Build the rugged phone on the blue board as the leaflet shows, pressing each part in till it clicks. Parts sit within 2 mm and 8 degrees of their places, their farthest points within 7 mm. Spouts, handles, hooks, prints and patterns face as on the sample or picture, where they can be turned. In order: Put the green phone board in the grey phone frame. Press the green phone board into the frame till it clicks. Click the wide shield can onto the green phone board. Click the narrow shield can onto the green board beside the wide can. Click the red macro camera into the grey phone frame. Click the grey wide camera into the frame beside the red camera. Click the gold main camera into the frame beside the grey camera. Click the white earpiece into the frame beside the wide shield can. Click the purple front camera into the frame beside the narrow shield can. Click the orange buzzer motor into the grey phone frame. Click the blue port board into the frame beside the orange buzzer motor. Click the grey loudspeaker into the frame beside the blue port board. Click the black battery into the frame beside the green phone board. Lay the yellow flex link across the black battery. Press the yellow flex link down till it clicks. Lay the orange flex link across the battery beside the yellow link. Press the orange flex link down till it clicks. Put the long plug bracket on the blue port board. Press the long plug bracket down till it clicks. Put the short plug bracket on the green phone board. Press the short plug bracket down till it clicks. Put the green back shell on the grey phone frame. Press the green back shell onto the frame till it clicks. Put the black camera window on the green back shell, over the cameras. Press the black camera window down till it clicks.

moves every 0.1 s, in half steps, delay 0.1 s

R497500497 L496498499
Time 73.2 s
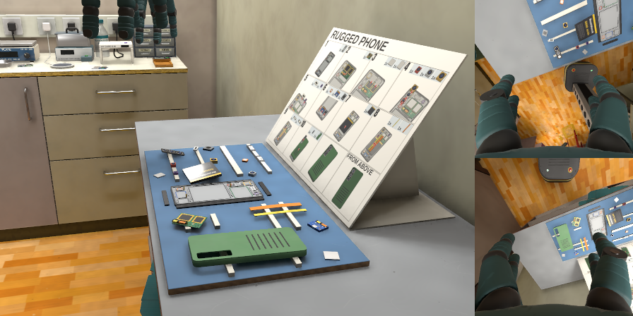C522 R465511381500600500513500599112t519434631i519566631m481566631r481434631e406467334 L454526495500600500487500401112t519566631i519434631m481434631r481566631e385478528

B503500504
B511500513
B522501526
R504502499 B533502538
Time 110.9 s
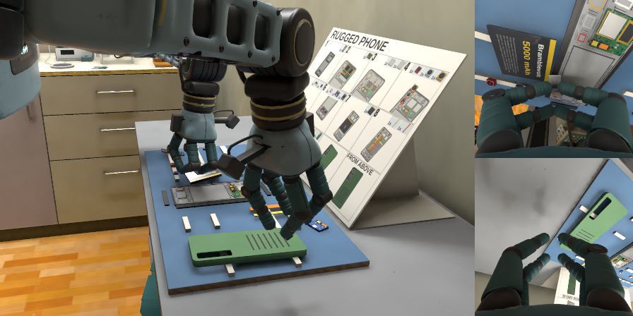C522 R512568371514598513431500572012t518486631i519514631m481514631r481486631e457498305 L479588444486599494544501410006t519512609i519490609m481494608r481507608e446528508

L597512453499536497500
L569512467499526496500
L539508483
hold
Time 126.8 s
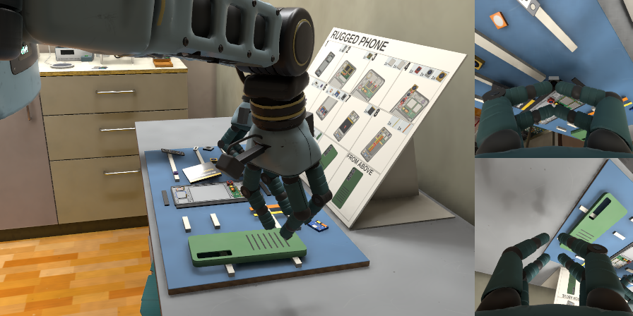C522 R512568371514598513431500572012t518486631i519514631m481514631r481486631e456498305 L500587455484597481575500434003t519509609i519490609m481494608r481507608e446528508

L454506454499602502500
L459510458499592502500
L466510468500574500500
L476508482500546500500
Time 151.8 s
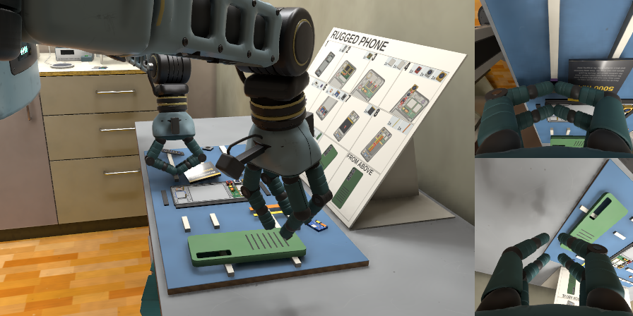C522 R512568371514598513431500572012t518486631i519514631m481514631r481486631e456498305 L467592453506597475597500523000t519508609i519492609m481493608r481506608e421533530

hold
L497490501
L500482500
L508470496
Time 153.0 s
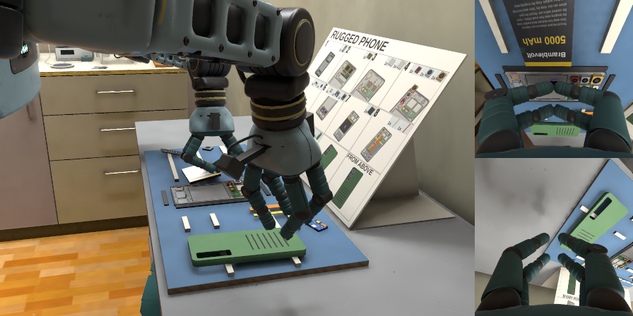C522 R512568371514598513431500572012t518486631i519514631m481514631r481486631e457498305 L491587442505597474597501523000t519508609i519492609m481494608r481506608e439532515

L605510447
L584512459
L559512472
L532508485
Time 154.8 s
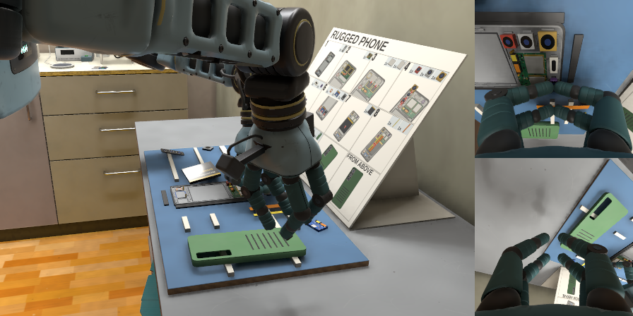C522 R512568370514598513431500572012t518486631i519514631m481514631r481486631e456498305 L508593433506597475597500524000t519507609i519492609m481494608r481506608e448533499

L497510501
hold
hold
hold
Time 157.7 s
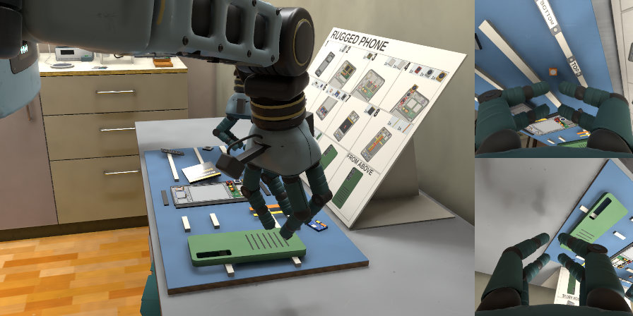C522 R512568371514598513431500572012t518486631i519514631m481514631r481486631e456498305 L501587477494598482595500469010t519513609i519487609m481487609r481513609e436526522

L497510501
L496520501
L495530503
L495532503
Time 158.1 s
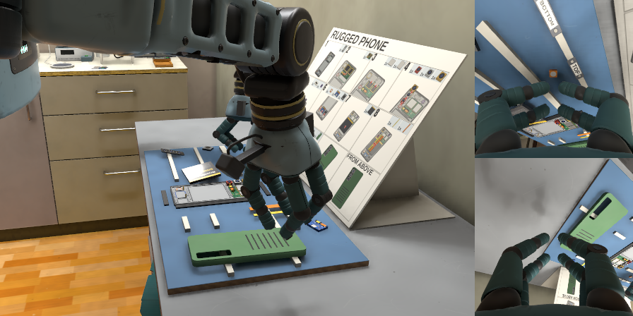C522 R512568371514598513431500572012t518486631i519514631m481514631r481486631e456498305 L500590477494598482595500469010t519513609i519487609m481487609r481513609e435527522

L496530501
L497522501
L498514499
L497508501
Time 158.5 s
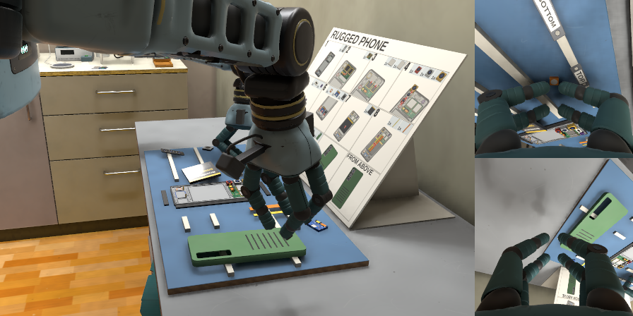C522 R512568371514598513431500572012t518486631i519514631m481514631r481486631e456498305 L500594478494598482595500469010t519513609i519487609m481487609r481513609e435528521

hold
hold
Lt500495500i500505500m500504500r500496500
L498500499
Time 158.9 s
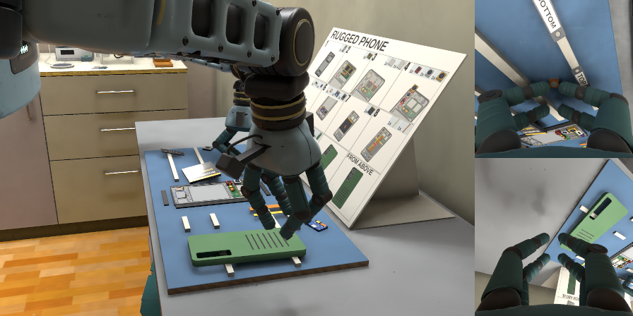C522 R512568371514598513431500572012t518486631i519514631m481514631r481486631e456498305 L500594478494598482595500469010t519513609i519487609m481487609r481513609e435529521

Lt500495500m500504500r500496500
Lt500495500i500505500m500504500r500496500
Lt500501500i500499500m500504500r500496500
Lt500501500m500504501r500496501
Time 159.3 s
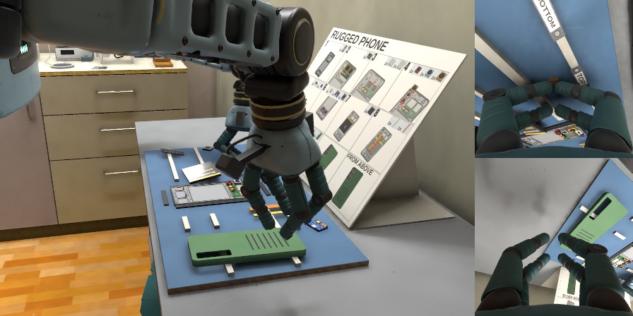C522 R512568371514598513431500572012t518486631i519514631m481514631r481486631e456498305 L500594478494598482595500469002t519508610i519490610m481492609r481508609e435529521

Lt500498499i500502499m500500499r500500499
Lt500496498i500505497m500502497r500498497
Lm500502497r500498497
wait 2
L497490501
L496478501
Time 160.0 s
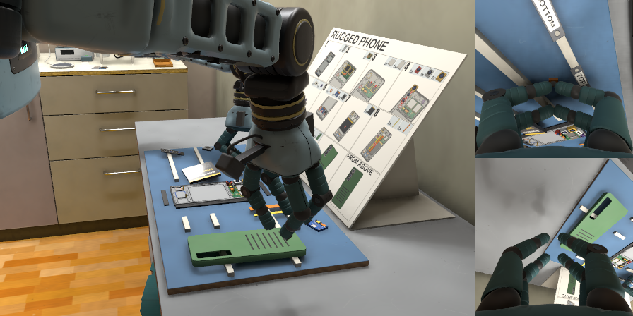C522 R512568371514598513431500572012t518486631i519514631m481514631r481486631e456498305 L500594477494598482595500469002t519508609i519490609m481493608r481507607e435529521

L494462498500498500500
L492454493500496500500
L480462477500490500500
L467474458500482500500
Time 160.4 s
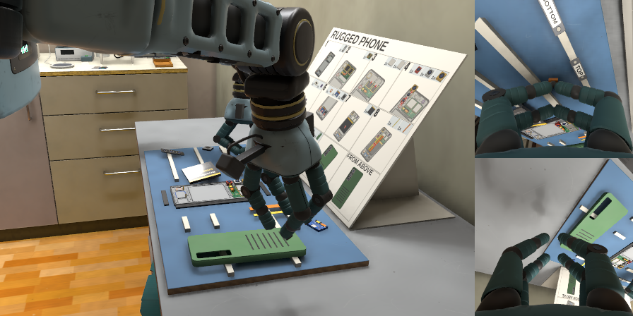C522 R512568371514598513431500572012t518486631i519514631m481514631r481486631e456498305 L499588476494598482596500471002t519508609i519490609m481493608r481507607e435527523

L448488433500474500500
L435494414500466500500
L424498401500462500500
L420498395498458499500
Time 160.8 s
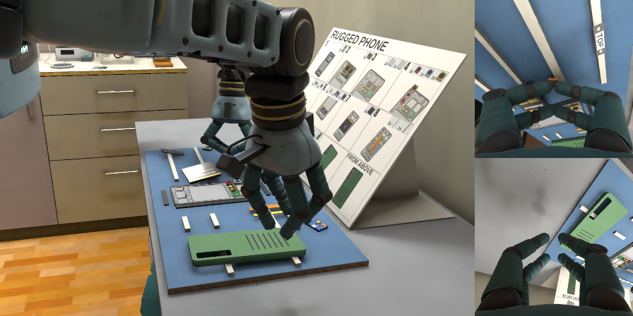C522 R512568371514598513431500572012t518486631i519514631m481514631r481486631e456498305 L492587467497598482599500484002t519508609i519490609m481493608r481507607e433527524

L417500390498458499500
L417502392497458501500
L421506398497460501500
L430512409497464501500
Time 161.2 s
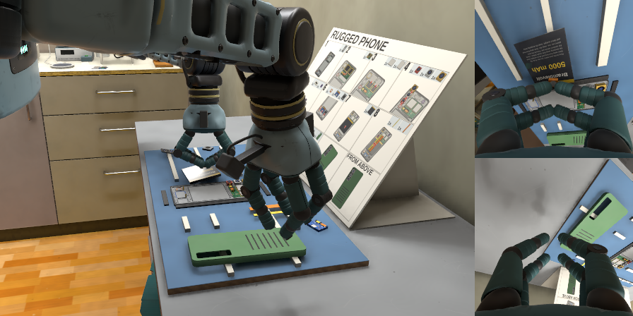C522 R512568371514598513431500572012t518486631i519514631m481514631r481486631e456498305 L480587449502598482600499507002t519508609i519490609m481493608r481507607e433531522

L444514430497472501500
L461512452500480500500
L477508472500488500500
L487504488
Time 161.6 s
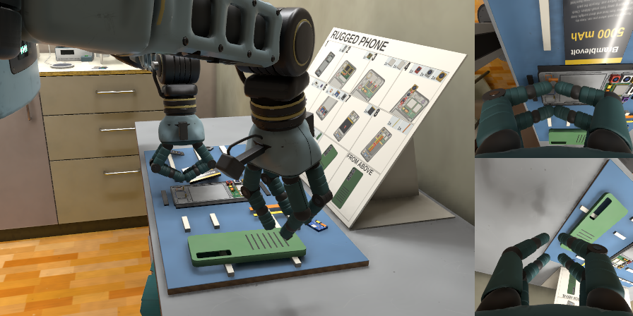C522 R512568370514598513431500572012t518486631i519514631m481514631r481486631e457498305 L472589438505598482598500522002t519508609i519490609m481493608r481507607e435535517

hold
hold
hold
L497504501
L497510503499500502500
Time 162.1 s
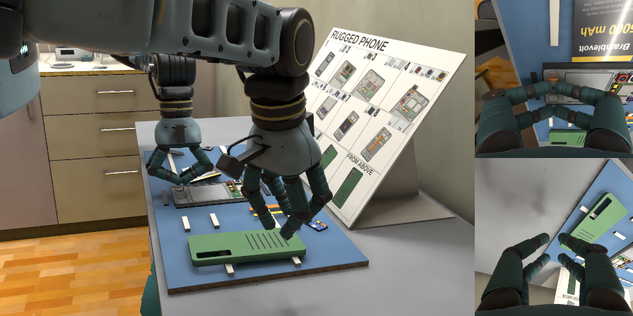C522 R512568370514598513431500572012t518486631i519514631m481514631r481486631e457498305 L471590437505598482597500524002t519508609i519490609m481493608r481507607e435536516

L497514503
L499514502
L499512502500498500500
L499510502
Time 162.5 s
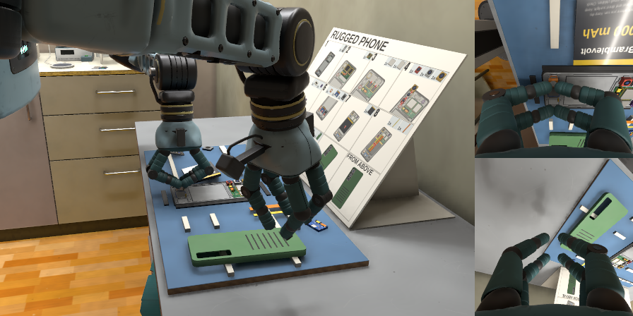C522 R512568370514598513431500572012t518486631i519514631m481514631r481486631e456498305 L471592437504598482597501523002t519508609i519490609m481493608r481507607e435537516

L497508501
L497508501
L497510501
L497510501
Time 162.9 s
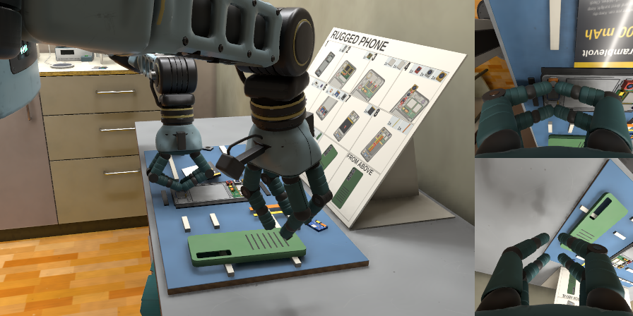C522 R512568370514598513431500572012t518486631i519514631m481514631r481486631e456498305 L471593437504598482597501524002t519508609i519490609m481493608r481507607e435537516

hold
L497508501
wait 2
Rt500497500i500503500m500503500r500497500 L497502501t500499500i500503499m500501500r500499500
L497498501t500500501i500500501m500501500r500501500
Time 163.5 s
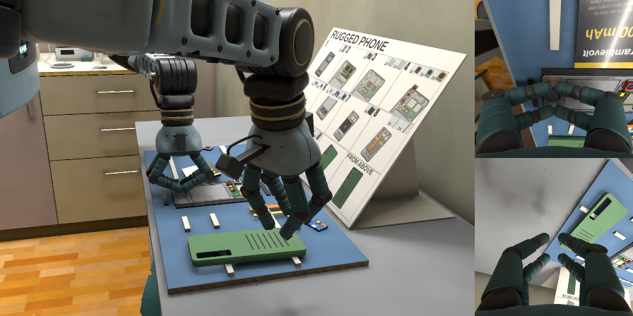C522 R512568370514598513431500572012t518486631i519514631m481514631r481486631e457498306 L471594437504598482597500524002t519508609i519490609m481493608r481507607e435537516

Ri500502500r500498500 L497496501t500502500i500498500m500498500r500502500
L497496501t500504500i500496500m500497500r500503500
L497492501i500497500
L497488501i500499500m500496500r500503500
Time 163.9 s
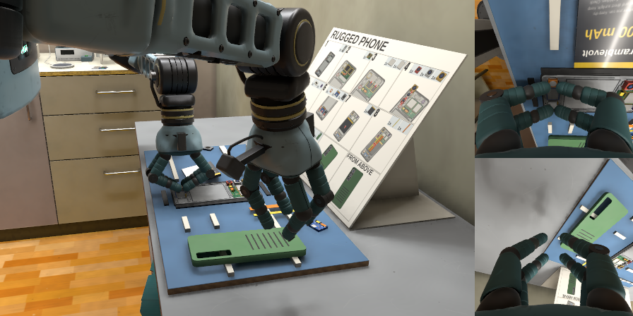C522 R512568371514598513431500572017t518483631i519517631m481517631r481484631e457498306 L471593437504598482597501524007t519511609i519488609m481491608r481509608e435537516

L497480501m500497501r500503501
L497468503t500502500i500499500m500496501r500504501
L497446510
L496426520
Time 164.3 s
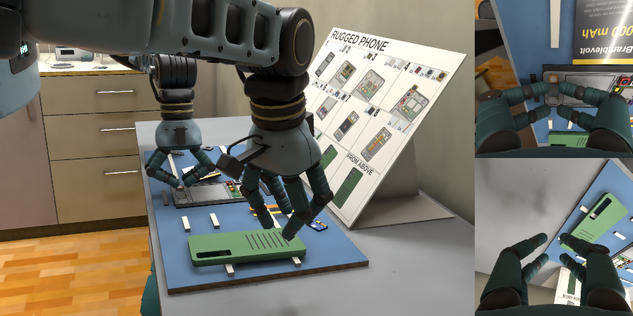C522 R512568370514598513431500572017t518483631i519517631m481517631r481484631e456498305 L471590438504598482597500524010t519513609i519487609m481488609r481512609e435537516

L494410540
L493404561
L491412587
R499498504 L488424612
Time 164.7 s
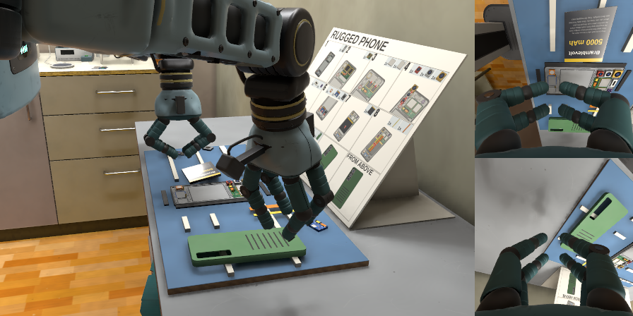C522 R512568370514598514431500572017t518483631i519517631m481517631r481484631e456498305 L470575446505598482597500524012t519514609i519486609m481486609r481514609e433529523

R502498513 L486448630
R509498526500502500500 L485468640
R524498551502506501500 L485486646
R537502577503508499500 L485494648
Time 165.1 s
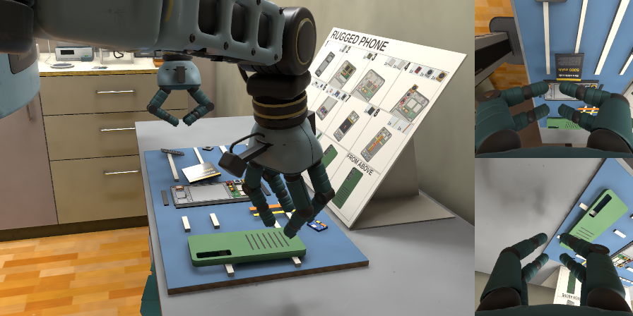C522 R513568373514598514431500573017t518483631i519517631m481517631r481484631e458498306 L469568463505598481597500524012t519514609i519486609m481486609r481514609e423524533

R548510599503510499500 L487498649500500500500
R556520614503512497500 L485500646
R560534622505512497500 L486500644
R561546624506514495500 L486500636
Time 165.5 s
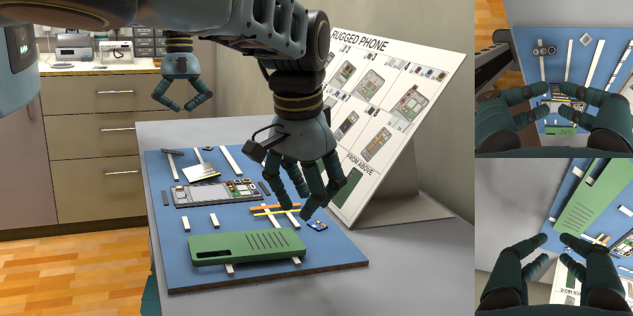C522 R521570387515598513435499576017t518483631i519517631m481517631r481484631e469495317 L467568487505598481597500524012t519514609i519486609m481486609r481514609e405518542

R557554619506512495500e567516620 L487498620
R552556609506512495500 L488498599
R542548585 L490498572
R529536560503506497500 L493498548
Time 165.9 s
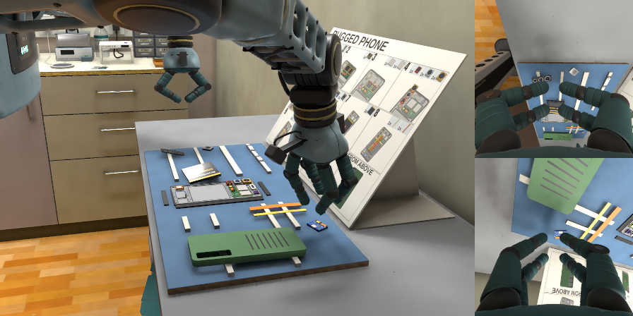C522 R531578406517597514440498580017t518483631i519517631m481517631r481484631e480497336 L465568505504598481597500524012t519514609i519486609m481486609r481514609e392513544

R516520535503504497500 L496498526
hold
hold
hold
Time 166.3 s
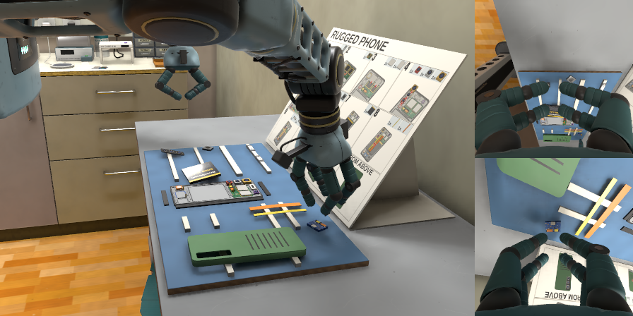C522 R534582412518597515442498582017t518483631i519517631m481517631r481484631e484500344 L465568510504598481597500524012t519514609i519486609m481486609r481514609e389511545

R499500497
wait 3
R499500496 L497498495
hold
hold
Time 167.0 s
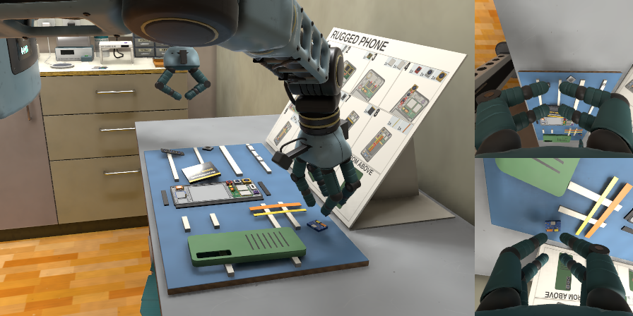C522 R534582412519597516442498582017t518483631i519517631m481517631r481484631e484500344 L465568510504598481597500524012t519514609i519486609m481486609r481514609e390511545

R499498496 L499500496
hold
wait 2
R496510499
R496520499 L498498499
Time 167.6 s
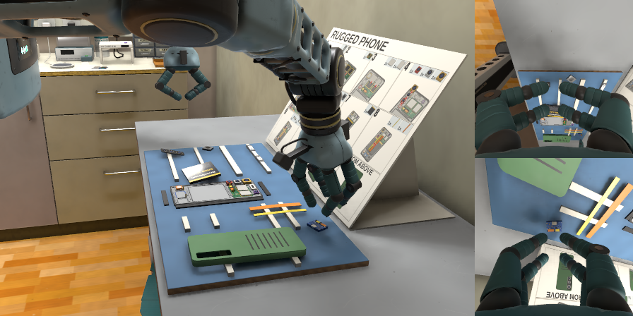C522 R534582412519597516442498582017t518483631i519517631m481517631r481484631e484500344 L465568510504598481597500524012t519514609i519486609m481486609r481514609e390511545

R496530499500498500500
R498532499
R498530499
R498522499
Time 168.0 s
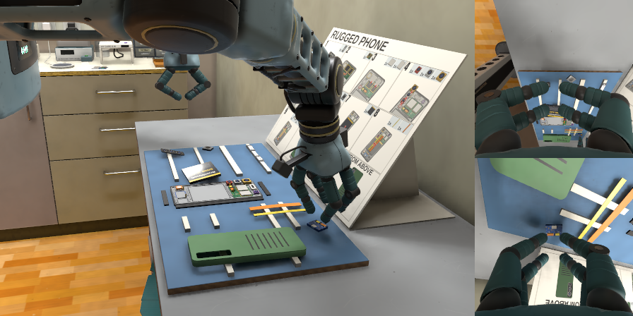C522 R534586412518597516442498581017t518483631i519517631m481517631r481484631e484502345 L465568510504598481597500524012t519514609i519486609m481486609r481514609e390511545

R497514497
R497508497
hold
R498502499
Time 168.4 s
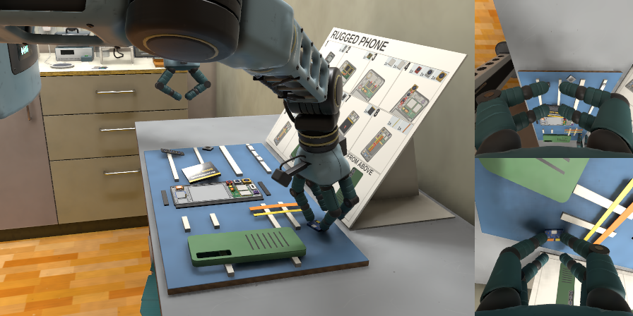C522 R534589412518597516442498581017t518483631i519517631m481517631r481484631e484503345 L465568510504598481597500524012t519514609i519486609m481486609r481514609e390511545

Rt500506500i500495500m500495500r500505500
hold
Rt500506500i500495500r500505500
Rt500507499i500494499m500495500r500505500
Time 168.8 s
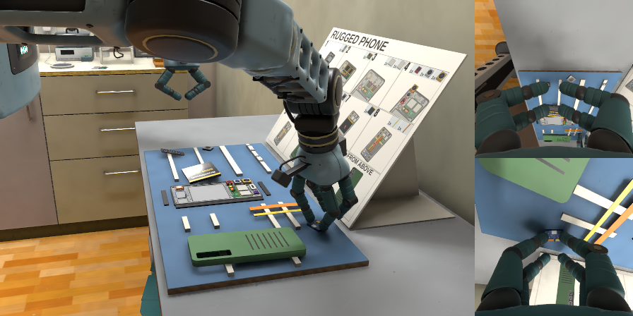C522 R534589412519597516442498581013t518485632i519515632m481513631r481487631e484503346 L465568510504598481597500524012t519514609i519486609m481486609r481514609e390511545

Rt500508499i500499500m500495500r500505500
Rt500508499m500495500r500505500
Rt500502499i500498499m500495500r500505500
Rt500503499i500495499m500499500r500501500
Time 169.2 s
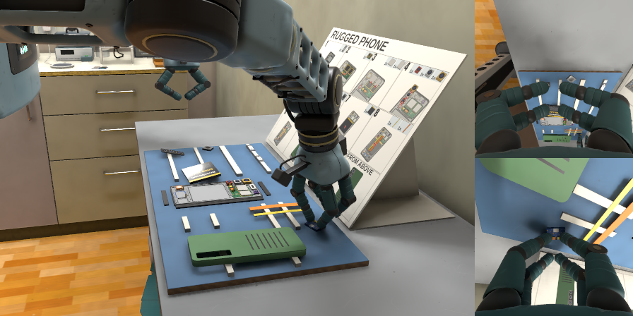C522 R534588412519597515442498581010t518491632i519517632m481508631r481493631e484503346 L465568510504598481597500524012t519514609i519486609m481486609r481514609e390511545

Rt500507497i500488496m500494497r500507497
Rt500511495i500482493m500487493r500513493
Rt500514493i500478490m500484491r500517490
Rr500516491
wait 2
R499492497
R497480497
R494464498
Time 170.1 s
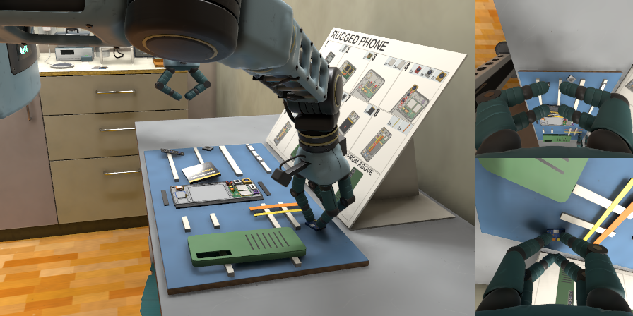C522 R534588412518597516442498581009t518490631i519516632m481506630r481495630e484503346 L465568510504598481597500524012t519514609i519486609m481486609r481514609e390511545

R487454502500502500500
R470460509500506500500
R450474520500508500500
R421488532498514499500
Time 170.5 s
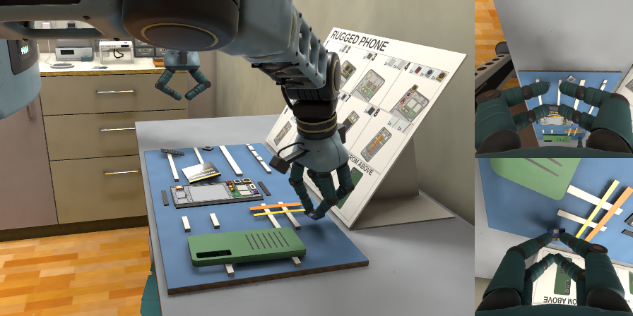C522 R532583412519597515442498582009t518490631i519516632m481506630r481495630e484500344 L465568510504598481597500524012t519514609i519486609m481486609r481514609e390511545

R396494543498518499500
R377498549500522500500e503476524
R365498554500524500500e505474537
R359498556500524500500
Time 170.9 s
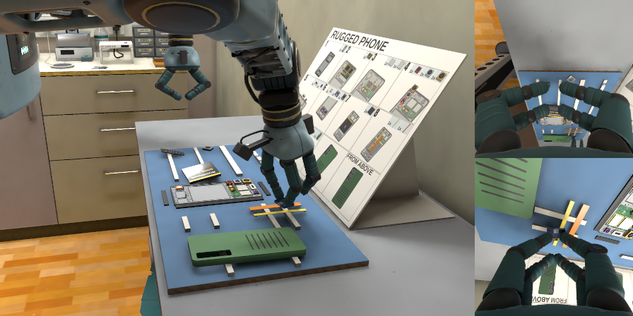C522 R516581419521597513451499587009t518490631i519516632m481506630r481495630e484495347 L465568510504598481597500524012t519514609i519486609m481486609r481514609e390511545

R356500557500522500500e511526545
R372502552500518500500e508620515 Le504502499
R396502543500516500500e495696496
R419500531501516498500e474724496
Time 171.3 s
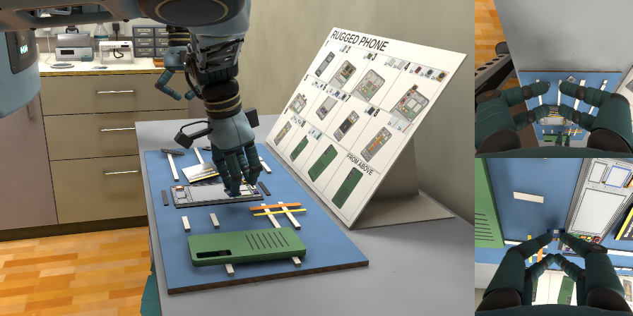C522 R496581428522597510460500592009t518490631i519516632m481506630r481495630e485499351 L465568510504598481597500524012t519514609i519486609m481486609r481514609e390511545

R430502524501518498500e451714516
R425508525501520498500e432696537
R423512524500520500500e422668549
R435514521500516500500e429626545
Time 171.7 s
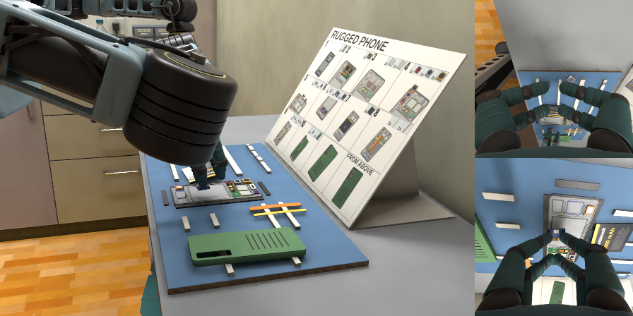C522 R484582434524597509467500594009t518491631i519516632m481506630r481495630e480532353 L465568510504598481597500524012t519514609i519486609m481486609r481514609e390511545

R454512513500512500500e447582534
R473508506e469544519
R487504500
hold
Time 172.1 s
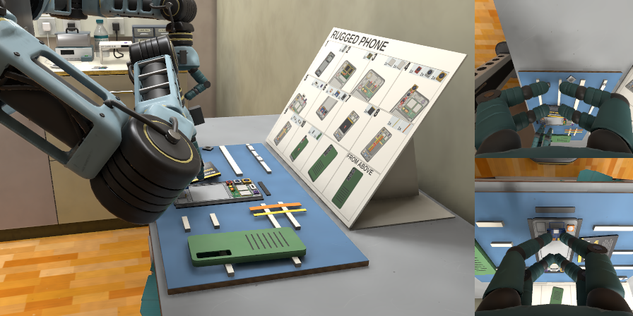C522 R475583437524597507474500597009t518491631i519516632m481506630r481495630e471548359 L465568510504598481597500524012t519514609i519486609m481486609r481514609e390512545

hold
hold
R499504497
R499510497500502500500
R499514497
